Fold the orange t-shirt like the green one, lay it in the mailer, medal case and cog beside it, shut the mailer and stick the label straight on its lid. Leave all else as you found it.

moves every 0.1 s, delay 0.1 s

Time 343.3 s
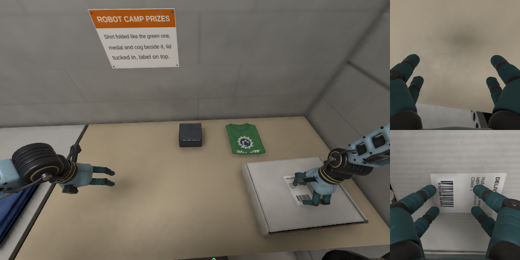C549 R604645300500600499491501600038t519472631i519527631m481527631r481474630e597517282 L413627301496598521598500521099t519558631i519443632m481442631r481558631e372554229 E497549

R500500508503500500500t500504501i500496501m500496501r500504501
R500502508t500505500i500495500m500495500r500504500
R500504508503500501500t500505500i500494500m500495500r500505500
R500506506t500506500i500494500m500494500r500505500
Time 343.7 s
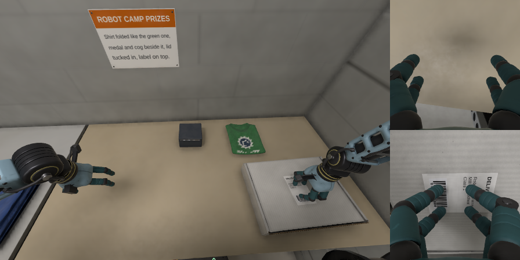C549 R604646303500600501491499600026t519479631i519521631m481521631r481479631e597517282 L413627301496598521598500521099t519558631i519443632m481442631r481558631e372554229 E497549

R500506503t500505500i500495500m500495500r500505500
R500507501t500505500i500494500m500495500r500505500
R500507500t500506500i500494500m500495500r500505500
R500507499t500505500i500494500m500495500r500505500
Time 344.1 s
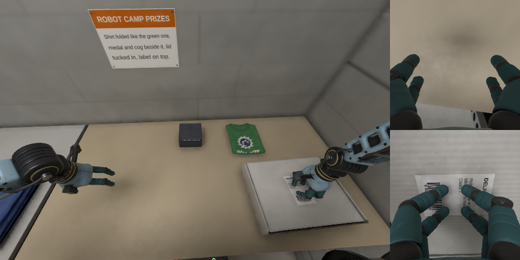C549 R604648304499600502491498600013t519485631i519514631m481515631r481485631e598519283 L413627301496598521598500521099t519558631i519443632m481442631r481558631e372555229 E497549

R500506499t500505500m500495500r500505500
R500505499t500506498i500491497m500491497r500508497
Rt500511495i500483492m500483493r500516493
R501505500500500500500t500513494i500480490m500480490r500519491
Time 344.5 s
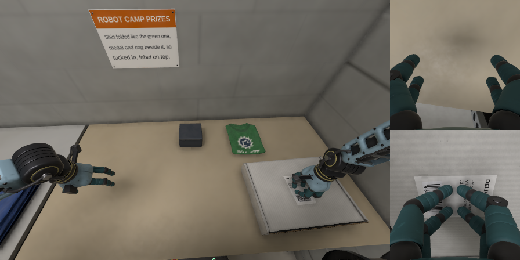C549 R604649304499600502491498600000t519492629i519506629m481507629r481493629e599520284 L413627302496598521598500521099t519558631i519443632m481442631r481558631e372555230 E497549

Rt500508497i500488494m500488494r500512495
Rt500506498i500491496m500492496r500509496
Rt500505499i500493497m500493497r500507497
Rt500495502i500505502m500505502r500495502
Rt500492502i500508502m500508502r500492502
